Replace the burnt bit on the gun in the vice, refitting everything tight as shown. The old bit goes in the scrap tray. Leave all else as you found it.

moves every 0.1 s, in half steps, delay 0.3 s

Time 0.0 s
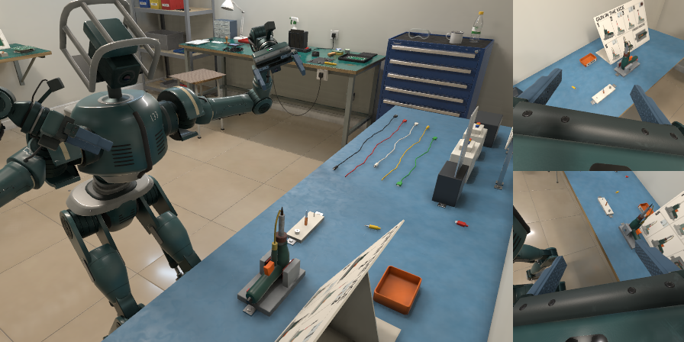C527 R413590447578557527555459428110e335619406 L517572525529542414407532484110e500614610

hold
R500496500 L500496500
R500486500e500486500 L500486500e500486500
R500474500e500474500 L500474500e500472502
R500462500e502462498 L500460500e502464496
R500456500e504458498 L500456500e507460491
R500454500e502456498 L500456500e503458494
R500460500e500460500 L500460500e500458502
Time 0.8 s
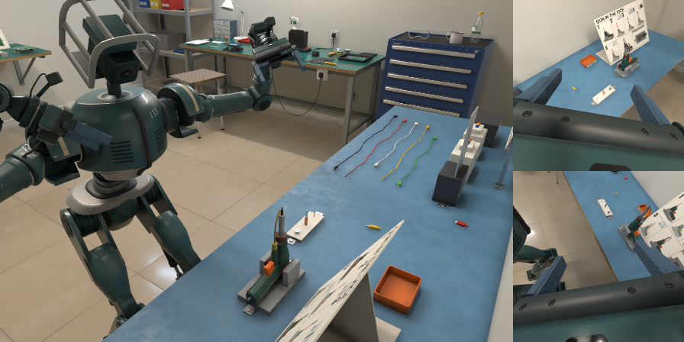C527 R413586447578557527555459428110e335616406 L517568525529542414407532484110e500611610

R500464500e500464500 L500464500e500464500
R500466500e500466500 L500466500e500466500
R500466500e500466500 L500466500e500466500
R500468500e500468500 L500468500e500468500
R500470500e500470500 L500472500e498472500
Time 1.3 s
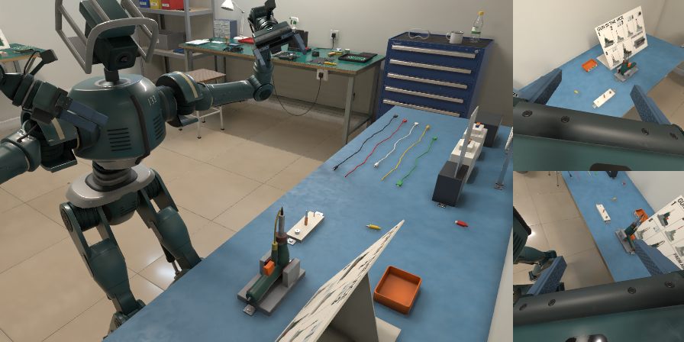C527 R413575447577557527555459428110e336605406 L517557525529542414407532484110e501601608

R500470500e498468502 L500470500e498468502
R500466500e500466500 L500464500e500464500
R500464500e500464500 L500464500e500464498
R500462500e500462500 L500462500e500462500
R500460500e500460500 L500460500e498460502
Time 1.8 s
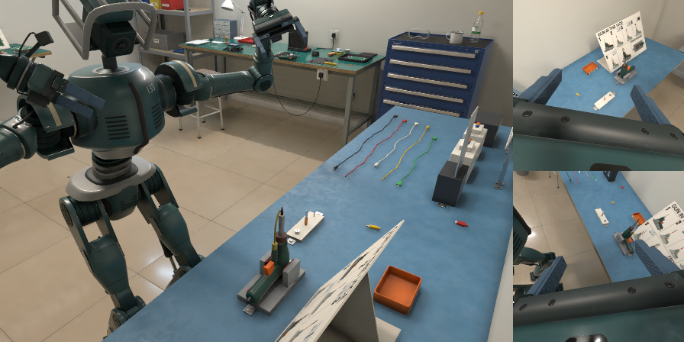C527 R413566447577557527555459428110e335596406 L517548525529542414407532484110e501592608

R500462500e500462500 L500462500e498460502
R502464500e500462500 L500464500e498462502
R502470500e498468502 L500470500e498466504
R500482500e494480503 L500480500e495476508
hold
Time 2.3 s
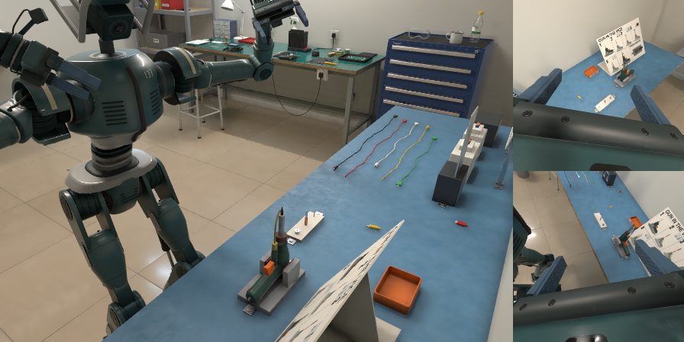C527 R413556447577557527555459428110e336586406 L517538525529542414407532484110e501582608

hold
hold
hold
hold
B507500499
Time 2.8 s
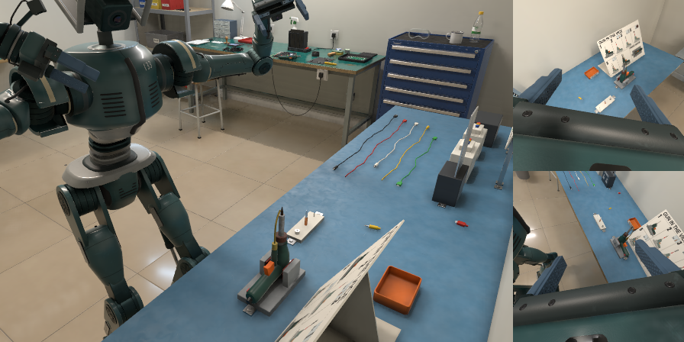C527 R413553447578557527555459428110e335582406 L517535525529543414407532484110e500577610

R500498500 B520501497
B536502494
B548503492
B554503492
B553503492
B545503493
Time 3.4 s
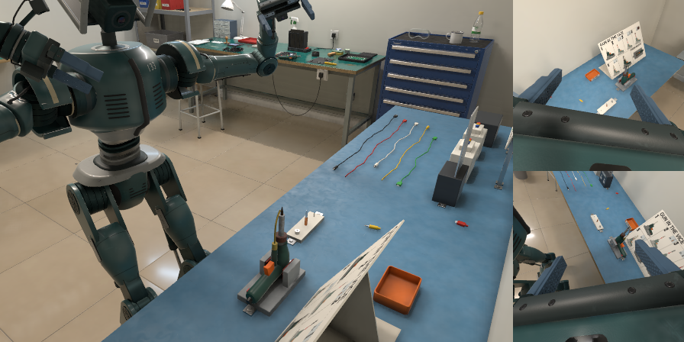C527 R418552443578557526555458427110e340581402 L523534519529542414406532485110e507577604

B533502495
B516501497
hold
hold
hold
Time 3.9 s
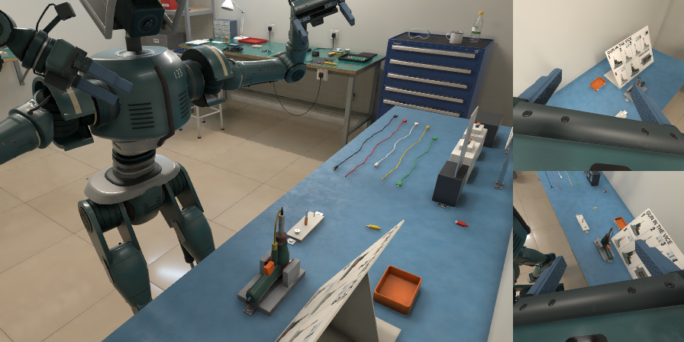C527 R437553425578557524553459426110e356581388 L544535499526543413406531487110e529577585

hold
hold
hold
R521520496499498506460 L493528487508496503460
R543540490499496512460 L487560471517494508460
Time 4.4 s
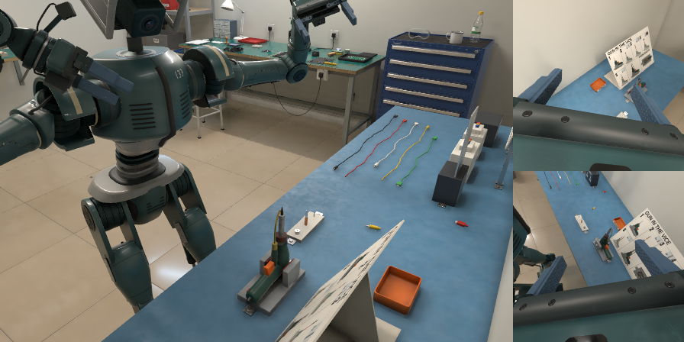C527 R437552425578557524553459426110e357581387 L543535499526542413406532488110e529577584

R562556486500494516460 L484584458525492511460
R570562483500492518460 L481594454529490511500
R574568482500492520460 L477600451531488511500
R576570482500494522460 L477602451531488513460
R576568484498494522464 L477600453531490513460
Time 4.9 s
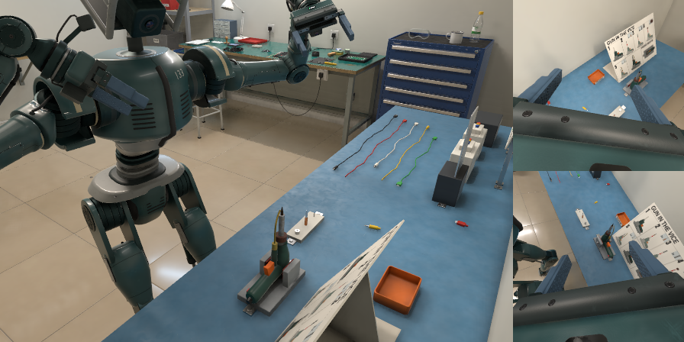C527 R443558424575562525556462427092e363583385 L542543495527550418405529487110e530577583

R576568484498492520500 L477602453531490513460
R574568482498492520500 L477598453531490513464
R576568480500494520500 L475598453531490513500e517510431
R576568480500494520500 L475598451531490511500e515500437
R576568482498494520500 L476594455529490511500e510498439
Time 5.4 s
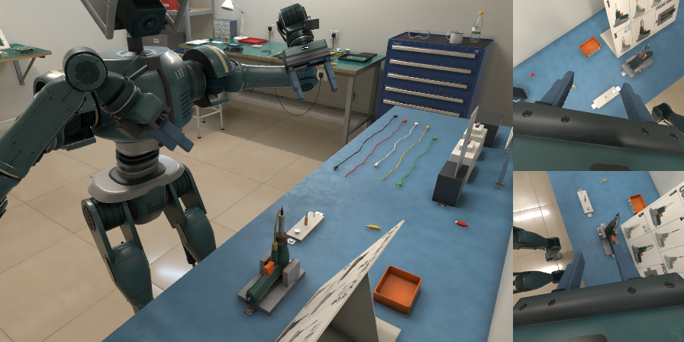C527 R465578419557576530569475432043e383588383 L535573481527576441404522484070e537581567

R574568482498492522500 L478584462525490511500e508496446
R572568483500492522500 L481568468523498506500e507496456
R564566488500494522500 L490538483523538490500
R553562493498494520500 L495512493523582476500
R542556500 L500500500521602470500
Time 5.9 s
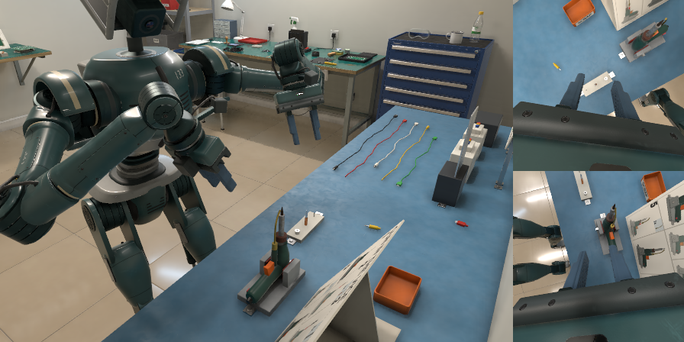C527 R485597415538586533578490438034e403592385 L529598469522592467403516480043e541582550

R536556506 L500500502521606470500
R531558509500500500500 L498500500523606468500
R529558513 L500498500523606468500
R524558517 L500498500523604468500
R520556520 L500500500523604468500
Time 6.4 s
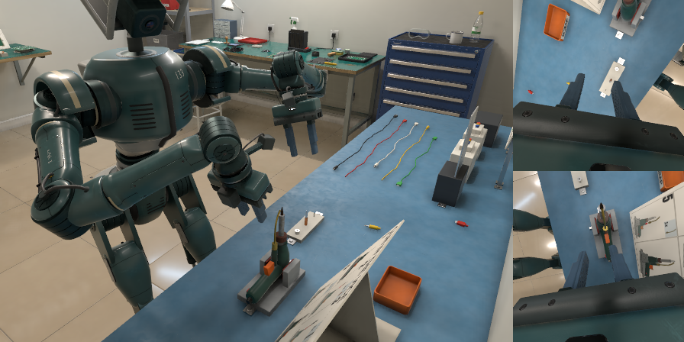C527 R499613414525591534581500441034e416594390 L528604467520594472418531548043e541580547

R516552518 L500500500523606468500
R512544517 L500500500521598470500
R507526511 L500500500514562481500
L500500500505524494500
L500500500500504500500
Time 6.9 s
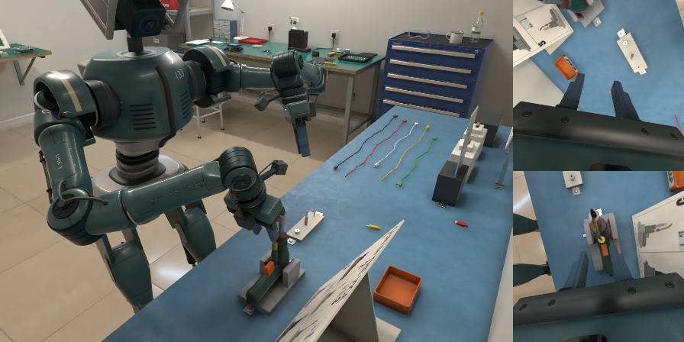C527 R505629419524591534581500441034e420600394 L528603467520594473505527596043e541578548

R500500500 L500500500
R502502500500500500492 L500500500502504498500
R506512501 L500500500507530491500
R512520503 L500500500514560481500
R514524505 L500500500516574478500
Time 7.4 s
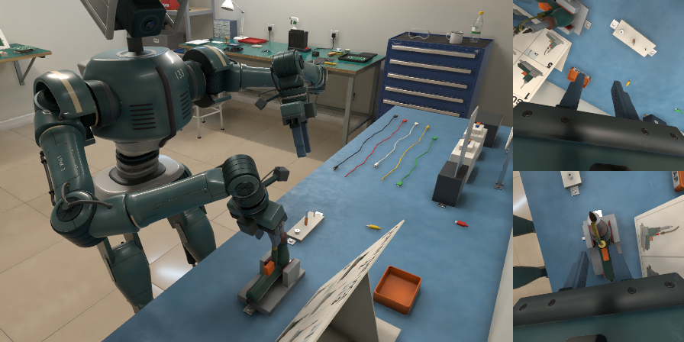C527 R506632420525591534581500441034e420602395 L528603467520594472533520592043e541577548

R514522505 L500500500516572480500
R510518505 L500500500509544487500
R506514505 L500500500503516494500
hold
hold
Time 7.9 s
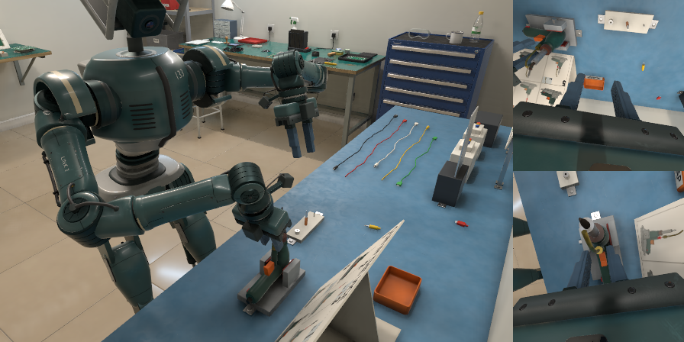C527 R508636421524591534581500441026e422603397 L528603467520594473571505570043e542576548

R500500500500500498474
hold
R500500500500500500500
hold
hold
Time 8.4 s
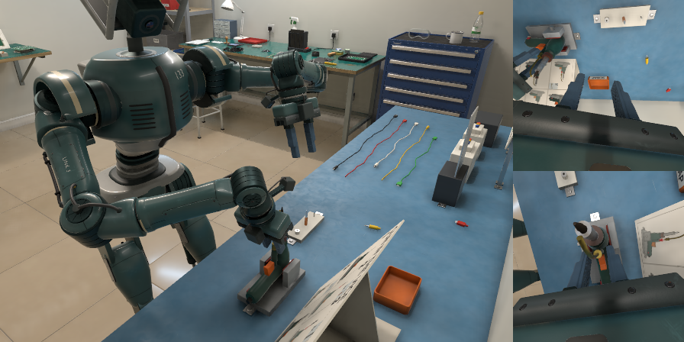C527 R509639421525591534581500441025e422604397 L528603467520594472580501560043e541576549

hold
R500498500
R500494500
R500488500
R500482500
R500484500
R500484500
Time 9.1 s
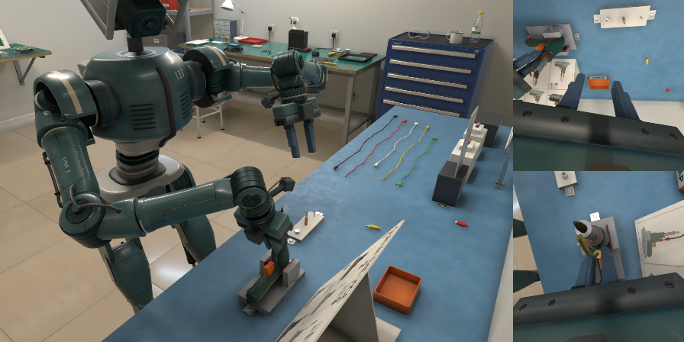C527 R509639421525591534581500441011e422604397 L528603467520594472580501561043e541576549

R500484500
R500490500
R500496500
hold
hold
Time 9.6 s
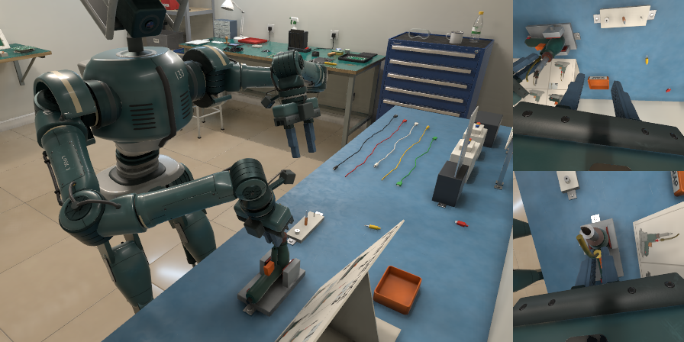C527 R509634421525591534581500441011e423602397 L528603467520594472580501561043e541576549

R493484491
R484470482 L498500496
R471468469 L490500477506500505500
R460478460 L480504456509500507500
R444484442 L474506437513500509500
R433486433 L469506426515500512500
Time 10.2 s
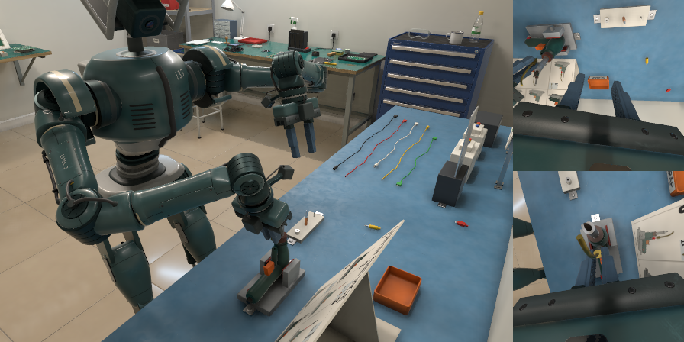C527 R508630420525591534581500441011e422600395 L528603467520594472580501561043e542576548

R425488426e432500477 L466506422517500512500e484472402
R423488426500500502500 L466506422515500510500e477466407
R425488428 L468504424515500510500e471468411
R429488430 L468508424515500512500e465470412
R440492440 L469512426515500512500e460482417
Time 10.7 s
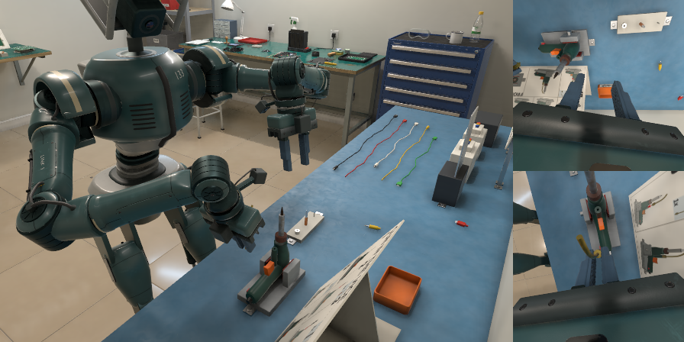C527 R493625404525590534581499441011e407599389 L521605450511598484579501561043e540573526

R453492451 L473520435515502512500e458494423
R473496473 L481540454509502509500e469514447
L491556473
L497566490
L498568498
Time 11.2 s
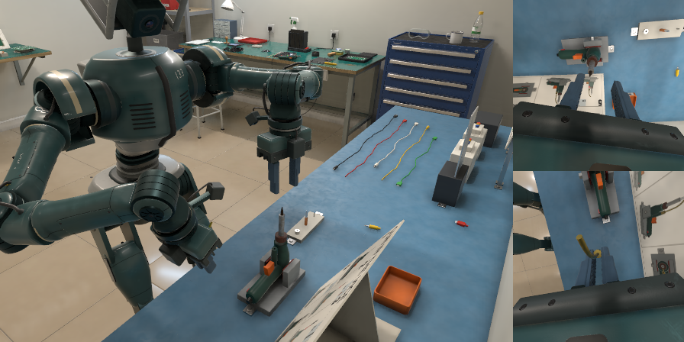C527 R476623387525591534581500441011e392596385 L514607431501600499579500561043e530567502

R500500500 L500562500
L502550500
L502530500
L500510500
hold
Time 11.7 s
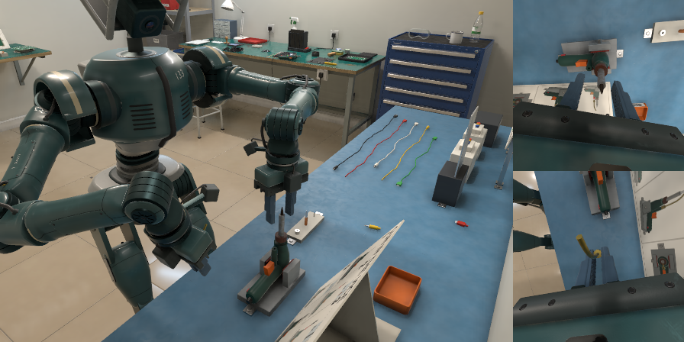C527 R474622386525591534581500441011e391596385 L512624427499600500580500560043e529575500

hold
L502514502500498500492
L504528502
L504532504
L504528502
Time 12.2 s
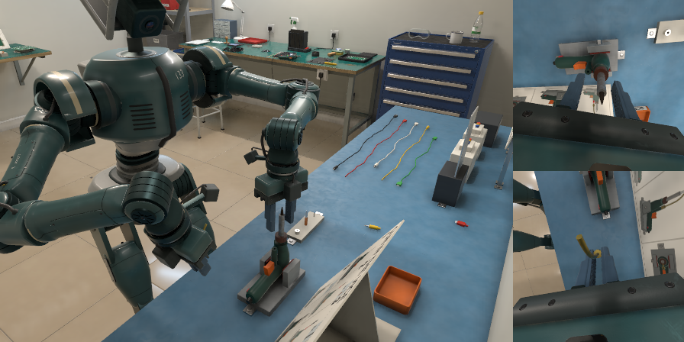C527 R474622386525591534581500441011e391596385 L512628427500600500580501561043e529577500

L502524502
L502518500
L500510500
hold
hold
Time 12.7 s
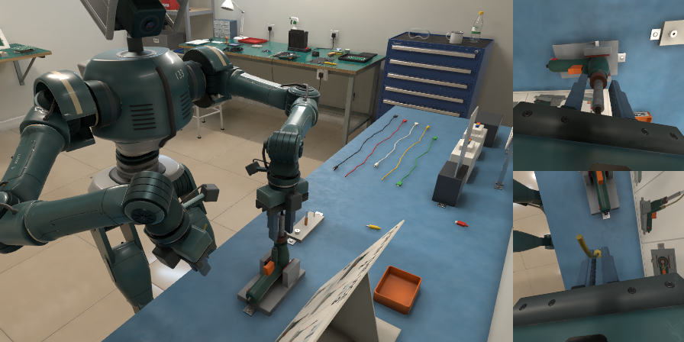C527 R474622386525591534581500441011e391596385 L513635428499600500579500561035e529581501

L500500500500500498464
hold
hold
hold
L500498500500494502500
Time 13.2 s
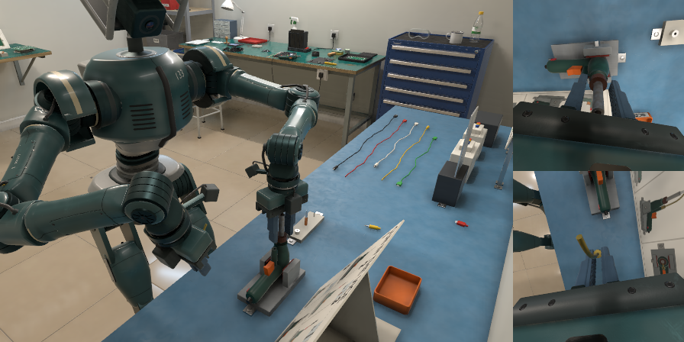C527 R474622386525591534581500441011e391596385 L513636428500600500579500561031e529581501

L500498500500458502500
L500498500500418500500
L500498500500400500500
L500498500500396500500
L500498500500394500500
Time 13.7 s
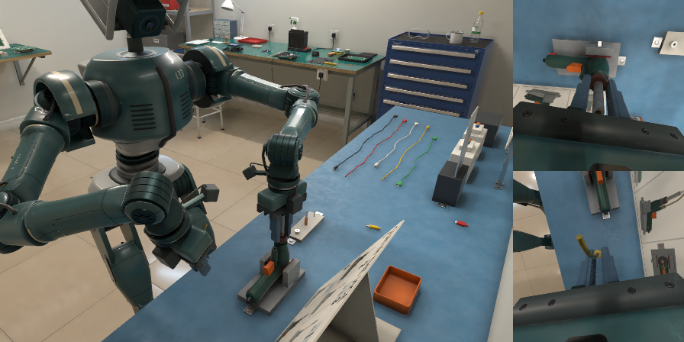C527 R474622386525591534581500441011e391596385 L513636428500600500565500576025e529582501

L500498500500396500500
L500498500500394500500
L500498500500396500500
L500498500500394500500
L500500500500396500500
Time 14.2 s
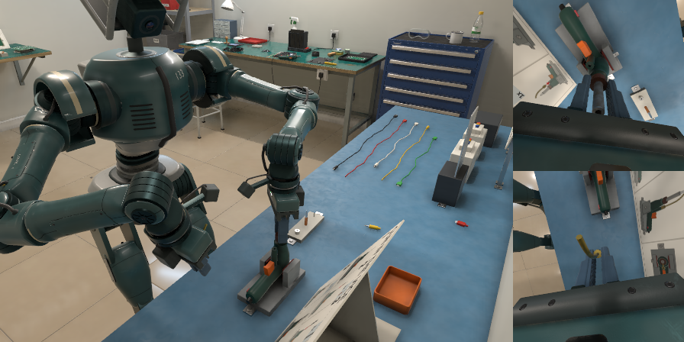C527 R474622386525591534581500441011e391596385 L513636428500600500475500597025e529583501

L500500502500394500500
L500500502500394500500
L500500502500396500500
L500500502500396500500
L500500502500396500500
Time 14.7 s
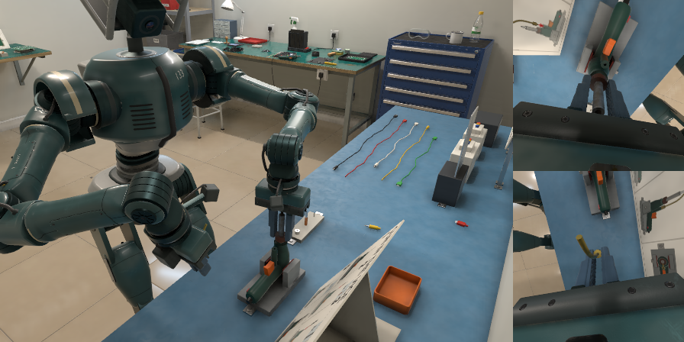C527 R474622386525591534581500441011e391596385 L513636428500600500406500533025e529584501

L500500502500394500500
L500500502500396500500
L500500502500396500500
L500500502500396500500e496516500
L500500502500396500500
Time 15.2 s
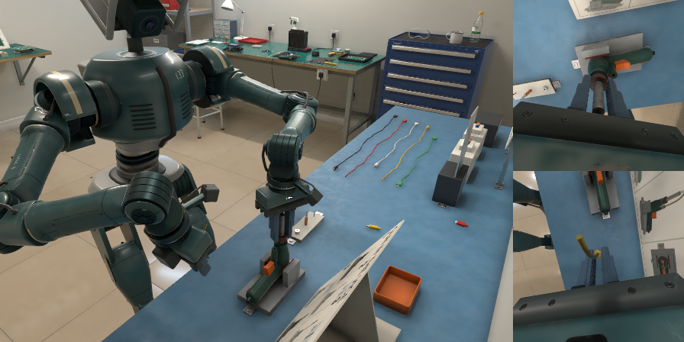C527 R474622386525591534581500441011e391596385 L513636428500600500419500441025e528586501

L500500502500394500500
L500500502500394502500
L500500502500394502500
L500500502500394500500
L500500502500396500500
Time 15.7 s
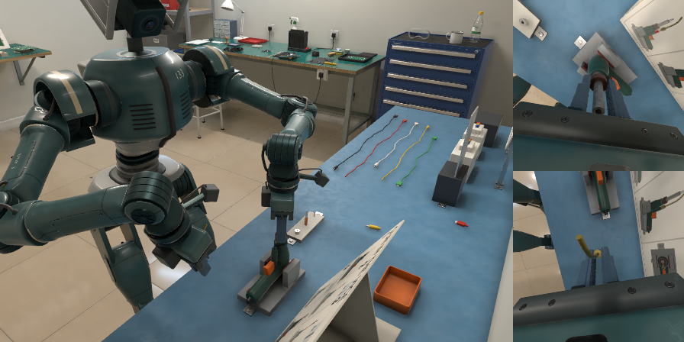C527 R474622386525591534581500441011e391596385 L513636428501600500503500400025e527589500

L500500502502402500500
L500500502502438500500
L500500502500476500500
hold
hold
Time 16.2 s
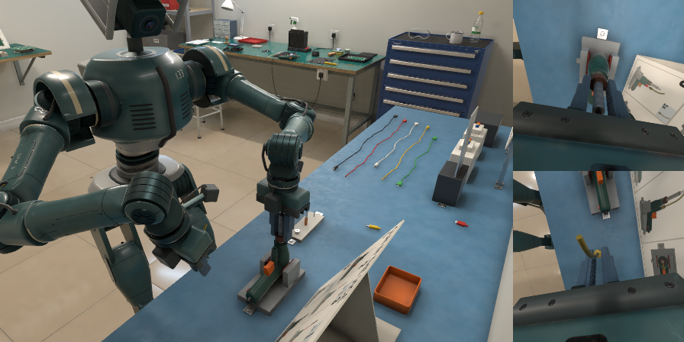C527 R474622386525591534581500441011e391596385 L513636428500600500581500441025e527592500

L500500502500502500510
hold
hold
hold
L500500498500508500500
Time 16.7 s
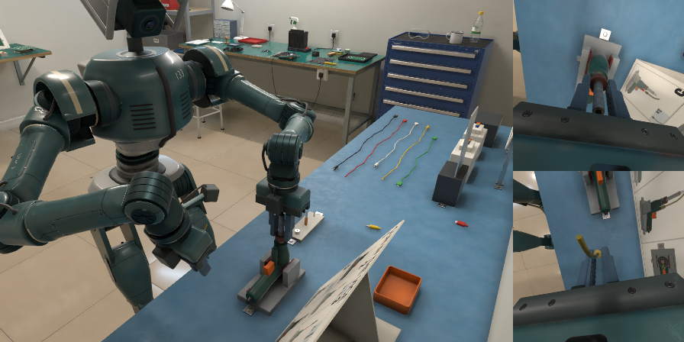C527 R474622386525591534581500441011e391596385 L513636428500600500584500445030e526593500

L500500498500546500500
L500500500500588500500
L500500500500608500500
L500498500500612500500
L500500500500612500500
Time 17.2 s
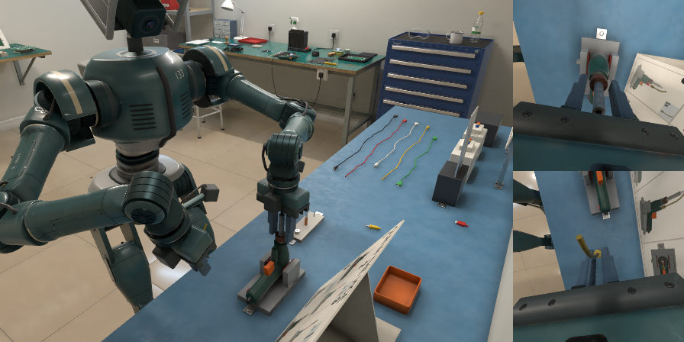C527 R474622386525591534581500441011e391596385 L513636428500600500569500427035e527592500

L500500500500612500500
L500500500500614500500
L500498500500612500500
L500500500500614500500
L500500498498612500500
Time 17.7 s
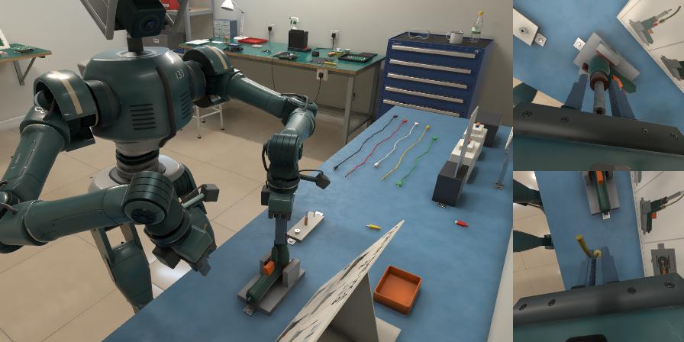C527 R474622386525591534581500441011e391596385 L513636428500600500473500404035e528589501

L500500500500612500500
L500500500500612500500
L500500498500610500500
L500500500500612500500
L500498500500612500500
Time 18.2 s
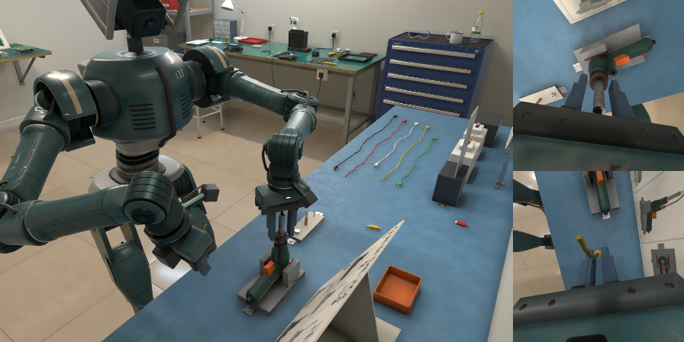C527 R474622386525591534581500441011e391596385 L513636428500600500403500475035e528586501

L500500500500612500500
L500500500500612500500
L500500500500612500500
L500498500500612500500
L500500500500612500500
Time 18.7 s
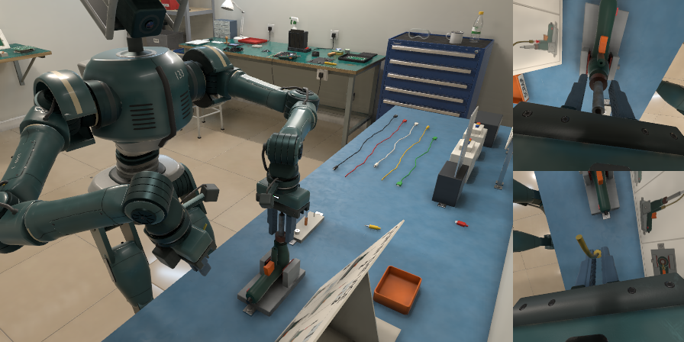C527 R474622386525591534581500441011e391596385 L513636428500600500422500562035e529583501

L500500500500612500500
L500500500500612500500
L500500500500610500500
L500500500500614500500
L500500500500612500500
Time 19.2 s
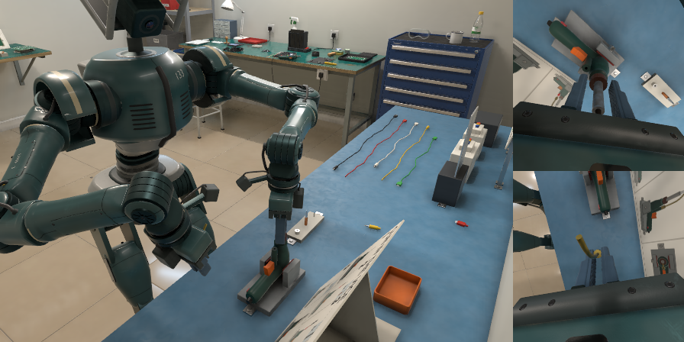C527 R474622386525591534581500441011e391596385 L513636428500600500524500597035e529581501

L500500500500604500500
L500500500500566500500
hold
hold
L500500500500500500465
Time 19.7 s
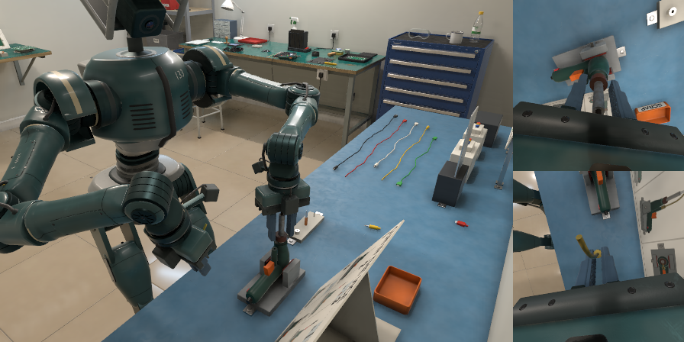C527 R474622386525591534581500441011e391596385 L513636428500600500594500534035e529580501

hold
hold
hold
L500500500500492500500
L500500500500454500500
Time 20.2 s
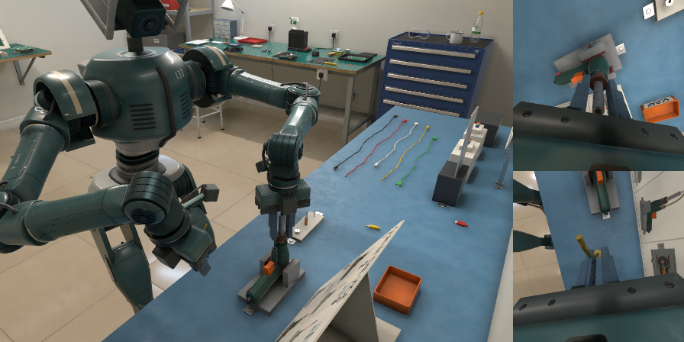C527 R474622386525591534581500441011e391596385 L513636428500600500595500530026e529580501

L500500500500412500500e498508498
L500500500500392500500
L500500500500390500500
L500500500500388500500
L500500500500386500500
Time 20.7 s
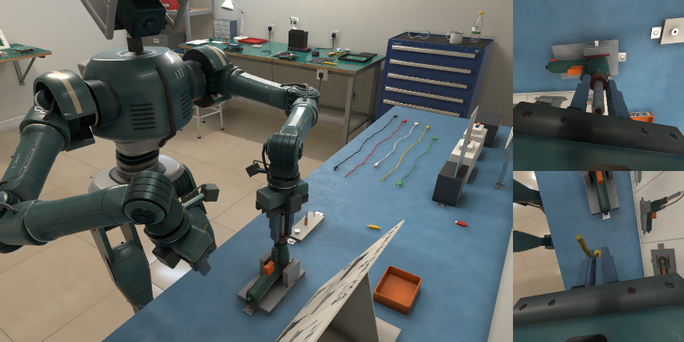C527 R474622386525591534581500441011e391596385 L513636428500600500574500567026e529581501

L500500500500386500500
L500500500500388500500
L500500500500388502500
L500500500500388502500
L500500500500386500500
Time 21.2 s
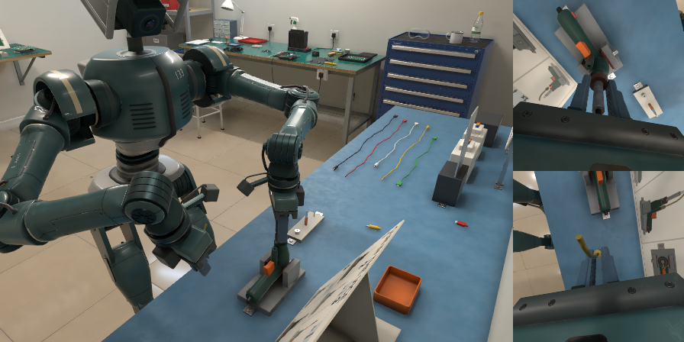C527 R474622386525591534581500441011e391596385 L513636428500600500480500598026e529582501

L500500500500388500500
L500500500500388500500
L500500500500388500500
L500500500500388500500
L500500500500388502500
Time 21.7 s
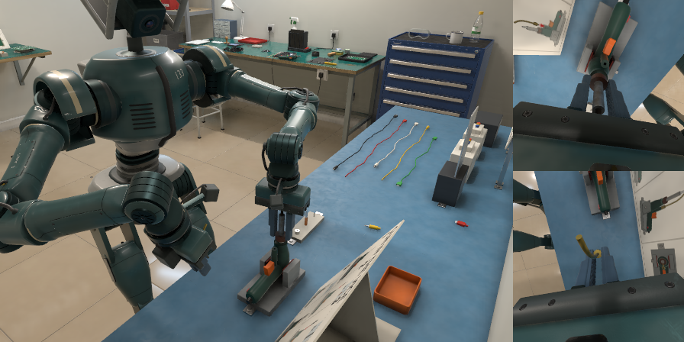C527 R474622386525591534581500441011e391596385 L513636428500600500406500533026e529584501

L500500502500386502500
L500500502500386500500e496516498
L500500502500388500500
L500500502500388500500
L500500502500388500500
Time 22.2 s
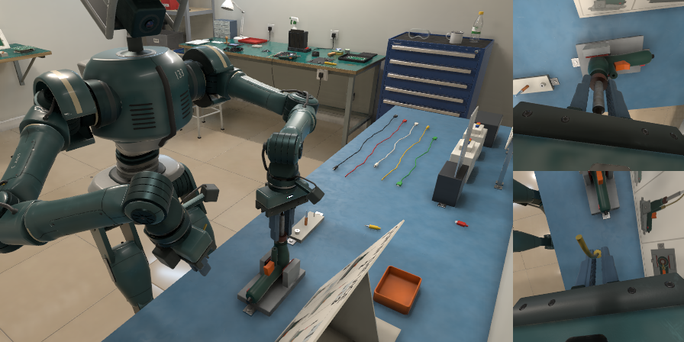C527 R474622386525591534581500441011e391596385 L513636428500600500417500444026e528586501

L500500502500388500500
L500500502500388500500
L500500502500388500500
L500500502500388502500
L500500502500394500500
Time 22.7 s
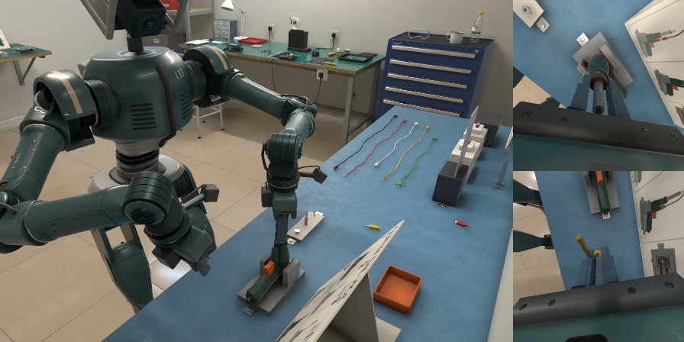C527 R474622386525591534581500441011e391596385 L513635428501600500517500401026e527589500

L500500502500434500500
hold
hold
hold
L500502502502500500510
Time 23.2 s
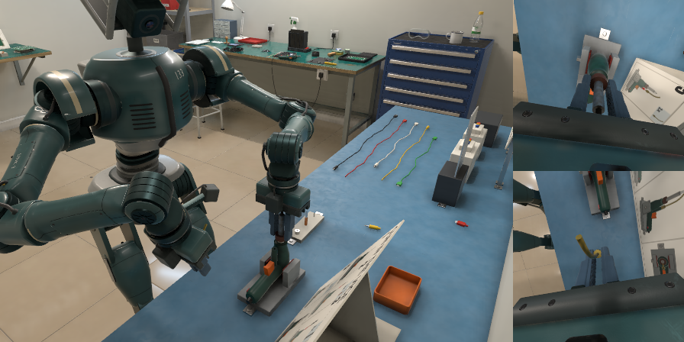C527 R474622386525591534581500441011e391596385 L513635428500600500582500443026e526592500

hold
hold
hold
L500500500500526500500
L500498500498570500500
L502498500498600500500
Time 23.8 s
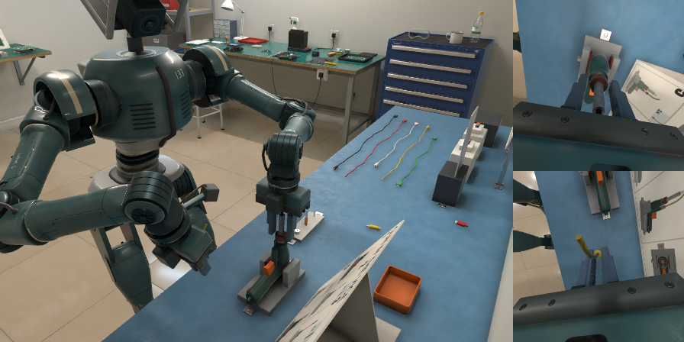C527 R474622386525591534581500441011e391596385 L513636428500600501584500445036e526592500

L500498498500610500500
L500500498500614500500
L498500500500614500500
L500500500500612500500
L500500500500610500500
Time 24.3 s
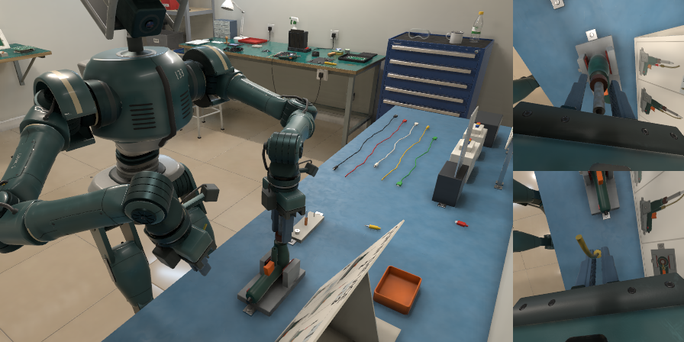C527 R474622386525591534581500441011e391596385 L513635428500600500535500406036e527590501

L500500500500612500500
L500498500498612500500
L500498500498612500500
L500500500500612500500
L500500500500614500500
